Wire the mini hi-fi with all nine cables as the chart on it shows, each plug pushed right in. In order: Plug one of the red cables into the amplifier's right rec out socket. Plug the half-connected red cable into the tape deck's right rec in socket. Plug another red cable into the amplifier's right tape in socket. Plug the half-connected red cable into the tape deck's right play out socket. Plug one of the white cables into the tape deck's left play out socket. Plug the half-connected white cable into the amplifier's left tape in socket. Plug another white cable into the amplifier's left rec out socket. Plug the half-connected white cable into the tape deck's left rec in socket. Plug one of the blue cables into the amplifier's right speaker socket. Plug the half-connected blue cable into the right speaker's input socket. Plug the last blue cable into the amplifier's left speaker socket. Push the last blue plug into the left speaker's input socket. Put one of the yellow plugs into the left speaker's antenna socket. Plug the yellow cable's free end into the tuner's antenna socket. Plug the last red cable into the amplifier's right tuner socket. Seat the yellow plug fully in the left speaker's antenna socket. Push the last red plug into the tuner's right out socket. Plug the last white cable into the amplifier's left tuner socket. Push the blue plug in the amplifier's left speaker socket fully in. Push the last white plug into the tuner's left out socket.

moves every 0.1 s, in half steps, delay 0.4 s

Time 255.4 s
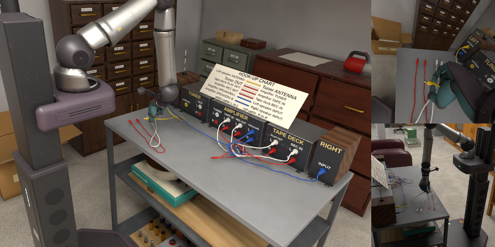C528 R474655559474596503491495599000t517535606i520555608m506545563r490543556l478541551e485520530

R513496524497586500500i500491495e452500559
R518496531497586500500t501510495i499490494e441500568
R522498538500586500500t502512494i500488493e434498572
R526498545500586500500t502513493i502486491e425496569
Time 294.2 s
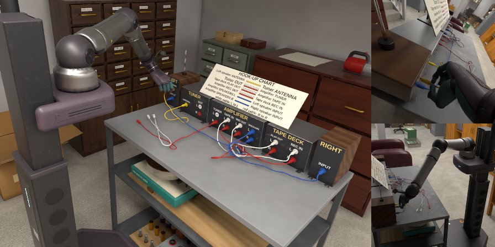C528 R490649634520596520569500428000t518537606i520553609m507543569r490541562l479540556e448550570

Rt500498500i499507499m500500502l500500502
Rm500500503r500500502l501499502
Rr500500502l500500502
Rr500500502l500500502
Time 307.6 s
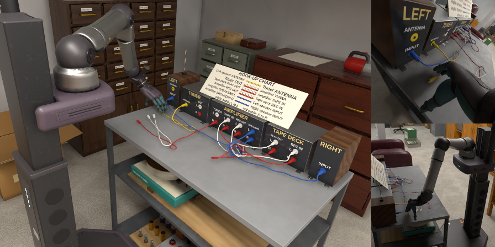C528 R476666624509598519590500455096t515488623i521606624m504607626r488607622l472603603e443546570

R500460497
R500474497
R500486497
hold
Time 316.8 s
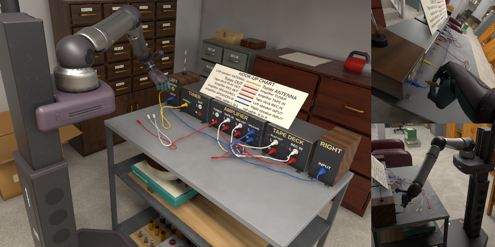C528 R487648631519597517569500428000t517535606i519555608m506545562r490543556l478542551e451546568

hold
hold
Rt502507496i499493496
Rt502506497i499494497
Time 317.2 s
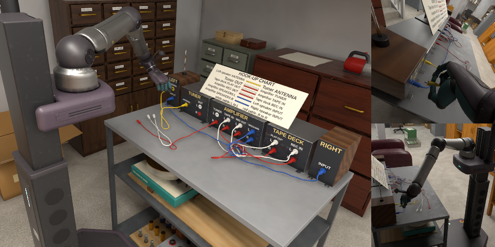C528 R488649631519597518569500427000t516535607i521555608m506546562r490543556l478542551e451548569

Ri500495497
hold
Rt501506497
Rt501505498m500499501
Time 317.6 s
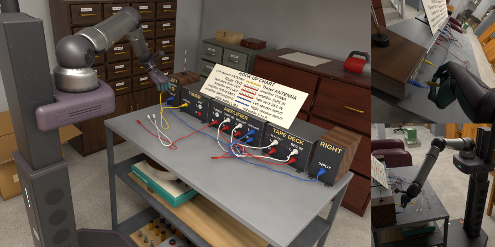C528 R488649631519597518569500427001t516535606i519555608m506546562r490543556l478542551e451548569

Rr500500501
Ri501495498l500500501
Rm500500501
hold
R501498499m500500501
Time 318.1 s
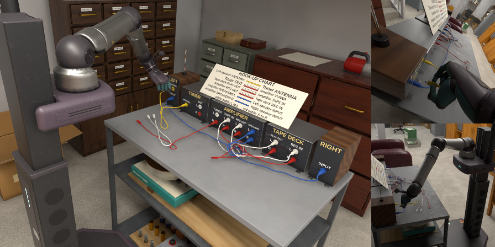C528 R488649631519597518569500428001t517534606i519556608m506545563r490543556l478542551e451548569

R509498505499506501500r500499501
R517498514497512503500m500500501l501499501
R522500521497518506500
R524500521496518507500
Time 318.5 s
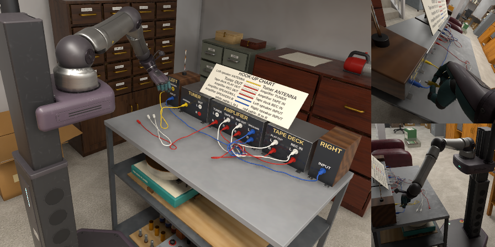C528 R488649631519597518569500428001t517534607i519556609m506545564r490543557l478542552e451548569

R523498516497514506500
R520498514
R519496512
R516496512
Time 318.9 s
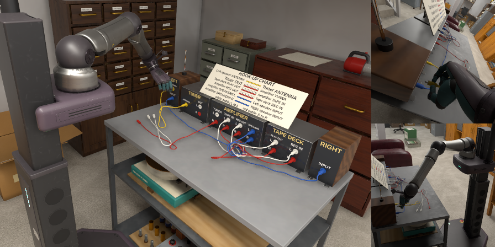C528 R490649633519597516565500424001t517534607i519556609m506545565r490542558l478541553e451553569

R513496510
Ri501494497
Rt502506498i501494496m500500499r500501499l500501499
Rt502507497i501493495
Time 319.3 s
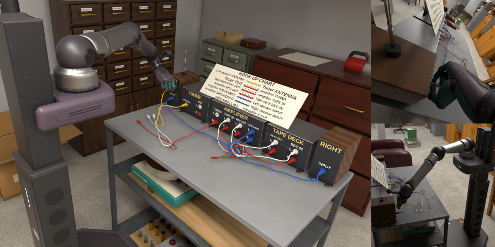C528 R493649637517598513560500420001t516534606i519556609m506545565r490542558l478541553e450563570

Ri502492495m500500498r500501498l500501499
Rt502508496i502491494
Rt502510495i502489493
R501496496t503513493i503487491
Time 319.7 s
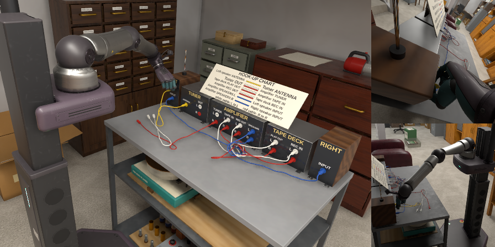C528 R494649638517598513560500420001t516535606i518556609m506545564r490542557l478541552e450567571

hold
R504496498
R507496501
R510496504l500500499
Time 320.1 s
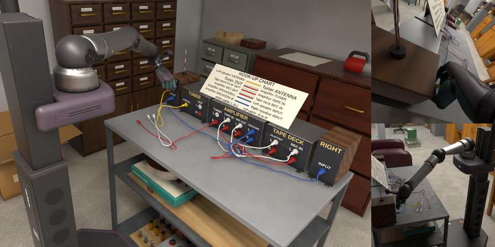C528 R494649638517598513560500420001t516535606i518556609m506545563r490543556l478542551e450567571

R511496505
hold
R509496503
hold
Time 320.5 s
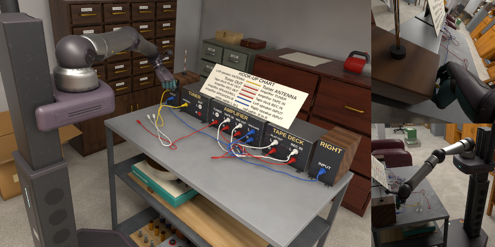C528 R494649638517598513560500420000t516535606i518556609m506545563r490543556l478542551e449568571

hold
hold
hold
R501496499t502506498i502493496
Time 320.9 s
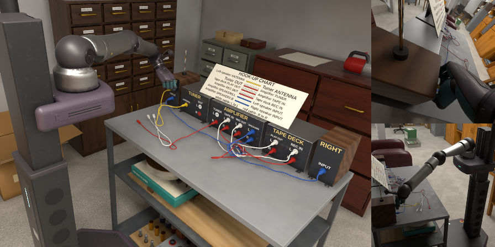C528 R495649639517598513560500420000t515535606i518556609m506545563r490543556l478542551e448571571

R500498497t500500501i500499500
Rt500498500i500502500
R498498496t500495500i499504500
Rt501494501i499507499m500499503r500499502l500499501
R494498492t501496500m500499506r500497503l501497503
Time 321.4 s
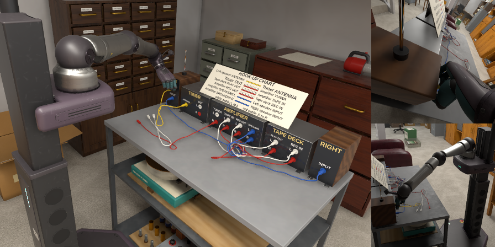C528 R495649639517598513560500420000t515535606i519556609m506545563r490543556l478542551e448572571

R487496488503492494500t502500500i500503499m500500506r500498506l501499504
R478496476505486491500m500500506r500499504l501498504
R472496468508480491500i500499500m500500505l501499505
R474496464507482493500i500499500m500500504r500500502e504402490
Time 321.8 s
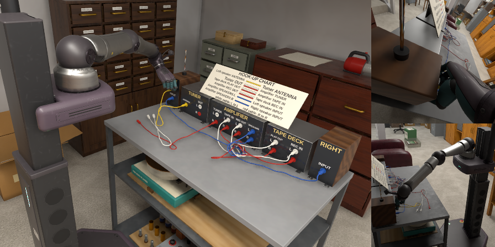C528 R495649639517598513560500420008t516530606i518562609m506544565r490542557l478541551e449570571

Rr500500502l500501503
R491498483503494497500r500500502l500500502
Rm500500501r500500502l500500501
Rr500500502
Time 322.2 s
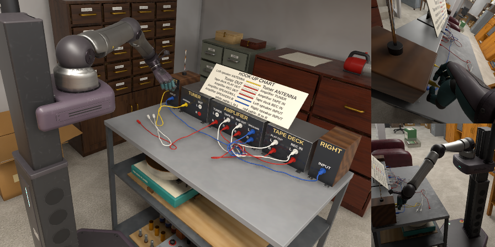C528 R492649636520596517566500425008t517531606i518564608m506543572r490540562l479539557e451559570

Rr500500502
hold
R497502497
R496508496
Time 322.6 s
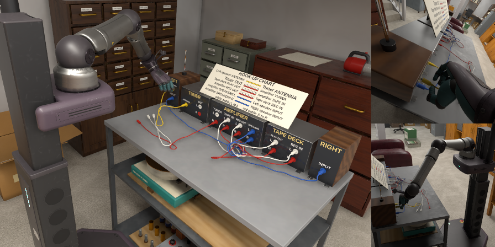C528 R490649634521596520569500428007t517531606i518563608m506543574r490540565l478539559e450551569

R496512496
hold
hold
hold
hold
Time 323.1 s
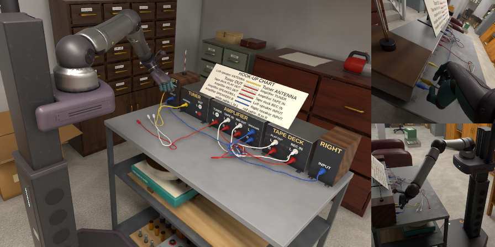C528 R490649634521596520569500428007t517531606i518563608m506543574r490540566l478539559e450551569

Rt500505500i501495500
hold
Ri500495500
Ri500495500
Rt500501500i500495500
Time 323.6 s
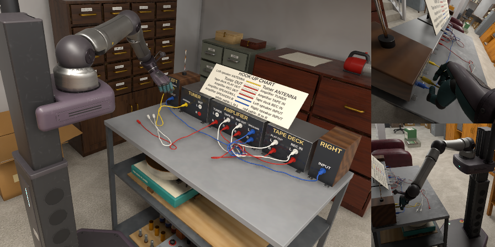C528 R490650634521596520569500428007t517531606i518563608m506543574r490540566l478539559e450552570

Rt500501500i501495499
Rt500502500i500499499
Rt501502499i501496498
Rt501509495i502489494m500500498r500500498l501501498
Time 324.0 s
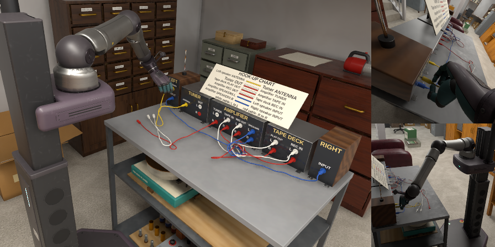C528 R490650634521596520569500428000t517536606i518557608m506543574r490540566l478539559e450552570

Rt502516490i504483489m500500497r500500497
Rt502518488i503482487m500500497r500500497l501500497
Rm500500497r500500497l500500498
Ri504483488m500500497r500500497l500500498
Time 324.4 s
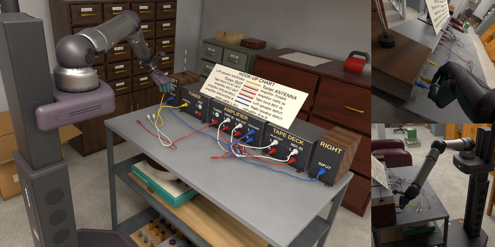C528 R490650634521596520569500428000t517537606i519555608m506543574r490540566l478539559e450552569

Rm500500497r500500497l500500498
Rm500500497r500500497l501501498
R500498500
Rt503518489m500500497r500501497l500501498
